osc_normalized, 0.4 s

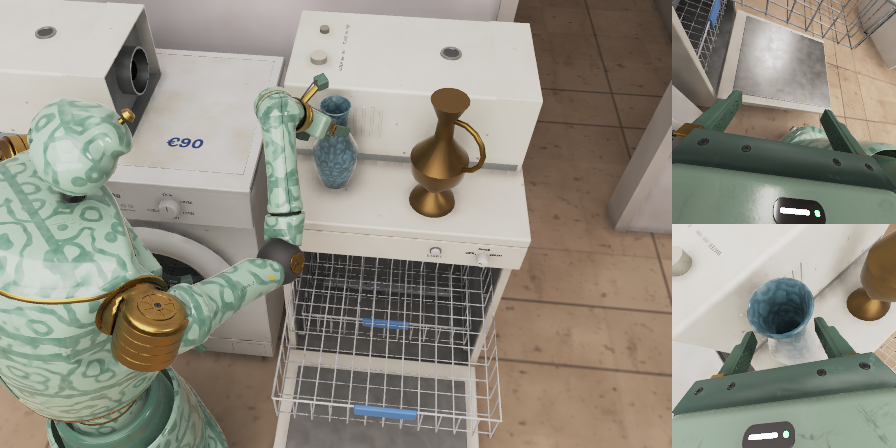R 668 14 513, 74 17 -65, 21 -98 -1, 81. L 284 22 23, 40 -68 -61, -78 -61 17, 110. Camera 17 -806 1420, 41 49 -77, 78 -63 1

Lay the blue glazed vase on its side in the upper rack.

[0.121, 0.028, -0.108, -0.007, -0.003, -0.003, 0.39, 0.000, 0.000, 0.000, 0.000, 0.000, 0.000, -1.00]
